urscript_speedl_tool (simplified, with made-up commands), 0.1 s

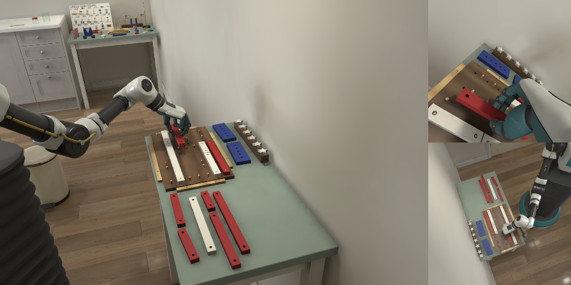R -160 598 1149, 3 100 0, 96 -3 26, 17, tips 15 31 125, 24 62 126, 6 63 125, -10 43 56, -22 42 51. Base. Camera 663, -2 49 87, 100 4 0

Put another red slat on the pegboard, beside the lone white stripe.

speedl(in_tool([0.068, -0.020, 0.055, 0.00, 0.00, 0.00]), a=5)
rq_move(250)
set_thumb([0.000, 0.000, 0.000])
set_index([0.000, 0.000, 0.000])
set_middle([0.000, 0.000, 0.000])
set_ring([0.000, 0.000, 0.000])
set_little([0.000, 0.000, 0.000])
set_base([0.000, 0.000, 0.00])
